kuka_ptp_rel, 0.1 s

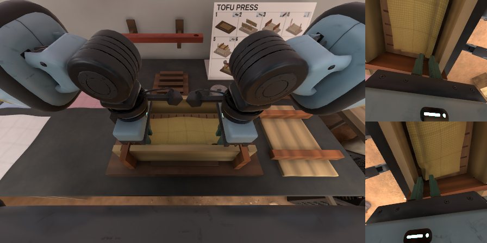R joints 137 34 -90 129 98 -90 4, 389 -105 101, 5 0 -100, 100 1 5, 16. L joints 138 33 -92 127 99 -87 4, 393 97 100, 4 0 -100, -100 0 -4, 15. Torso joints 266. Base. Head 0 55. Camera 228 0 406, 57 0 -82, 0 -100 0

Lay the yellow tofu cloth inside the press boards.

R: PTP_REL {A1 0.85, A2 -0.01, A3 1.02, A4 -0.94, A5 1.70, A6 -0.87, A7 -0.75}
R: GRIP(19.4)
L: PTP_REL {A1 0.94, A2 0.01, A3 0.88, A4 -0.93, A5 1.69, A6 -0.81, A7 -0.79}
L: GRIP(19.5)
SET_torso({t1 -1.3})
